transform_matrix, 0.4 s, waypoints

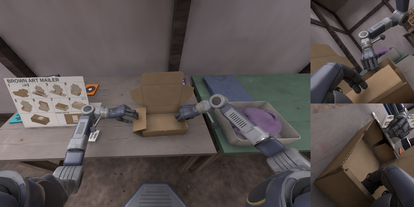R 499 -168 48, 30 8 -95, -10 99 5, 28, tips 15 25 124, 24 68 126, 6 68 125, -10 40 66, -22 39 60. L 476 128 77, 5 -71 -71, -5 70 -71, 43, tips 15 -18 124, 23 -76 126, 6 -76 125, -10 -40 66, -21 -39 59. Base. Head 0 48. Camera 112 0 623, 67 0 -75, 0 -100 0
right matrix: -0.950 -0.096 0.297 0.499 -0.077 0.994 0.076 -0.168 -0.303 0.050 -0.952 0.048; gripper: 0.028; thumb: 0.015 0.025 0.124; index: 0.024 0.068 0.126; middle: 0.006 0.068 0.125; ring: -0.010 0.040 0.066; little: -0.022 0.039 0.060
left matrix: -0.997 -0.054 0.047 0.476 -0.071 0.704 -0.707 0.128 0.005 -0.709 -0.706 0.077; gripper: 0.043; thumb: 0.015 -0.018 0.124; index: 0.023 -0.076 0.126; middle: 0.006 -0.076 0.125; ring: -0.010 -0.040 0.066; little: -0.021 -0.039 0.059
base: 0.000 0.000 0.000
head: 0.000 0.839

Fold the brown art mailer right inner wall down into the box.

right matrix: -0.950 -0.095 0.297 0.499 -0.076 0.994 0.075 -0.168 -0.303 0.049 -0.952 0.047; gripper: 0.017; thumb: 0.015 0.031 0.124; index: 0.024 0.063 0.126; middle: 0.006 0.063 0.125; little: -0.021 0.039 0.060
left matrix: -0.997 -0.054 0.047 0.476 -0.071 0.704 -0.707 0.128 0.005 -0.708 -0.706 0.077; gripper: 0.044; index: 0.023 -0.076 0.125
head: -0.002 0.838
